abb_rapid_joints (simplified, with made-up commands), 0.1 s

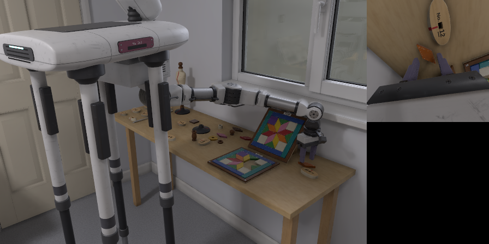R joints 20 84 95 55 93 85 39, 684 -483 39, 0 5 -100, -91 42 2, 45. Torso joints 615. Base. Camera -643 -947 741, 69 62 -36, 66 -75 -4
MoveAbsJ [20.3,83.5,94.9,55.3,93.3,85.0,38.6], v10, fine, tool0;
g_MoveTo 45.3;
Set_torso [614.9];
Set_base [0.0,0.0,0.0];

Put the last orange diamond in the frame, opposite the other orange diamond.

MoveAbsJ [18.8,82.5,94.3,56.7,93.4,82.8,35.1], v60, fine, tool0;
Set_base [0.1,0.2,0.0];
